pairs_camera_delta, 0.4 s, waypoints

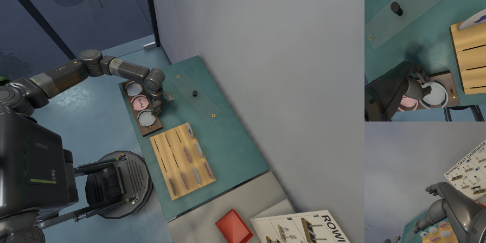R 40 266 337, 4 -86 50, 100 4 -2, 96, tips 15 -12 123, 21 106 124, 4 106 125, -13 107 122, -28 104 102. L -144 -46 868, -48 74 48, -51 21 -84, 15, tips 16 -32 124, 24 -61 125, 7 -64 126, -10 -40 66, -22 -39 59. Base. Camera 840, -1 -38 -92

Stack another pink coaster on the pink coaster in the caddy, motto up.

R: position x=+1 y=+0 z=+0 | L: position x=+0 y=-6 z=-12 rotation rx=+3.0 ry=+2.8 rz=-1.2 grip=-1 thumb thumb_x=+0 thumb_y=+0 thumb_z=+0 index index_x=+0 index_y=+0 index_z=+0 middle middle_x=-1 middle_y=+2 middle_z=-1 ring ring_x=+0 ring_y=+0 ring_z=+0 little little_x=+0 little_y=+0 little_z=+0 | base forward=+0 left=+0 turn_left=+0.0
